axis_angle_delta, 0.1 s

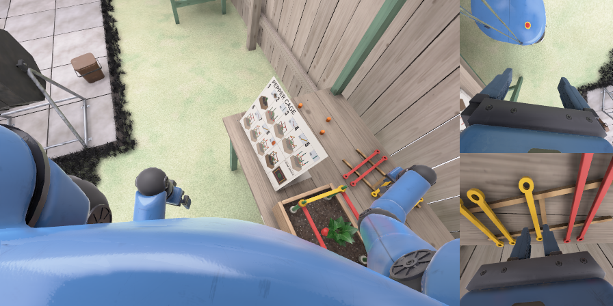R 496 -625 743, 26 -25 -93, 70 71 0, 27. L 212 238 871, 0 0 -100, 0 100 0, 94. Base. Camera 91 12 1589, 44 9 -90, 19 -98 0

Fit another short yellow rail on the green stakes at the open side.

right position: 0.0 0.0 -1.0; rotation: -0.81 0.02 0.59 0.1
left position: 0.0 0.0 0.0
base: 0.0 0.0 0.0
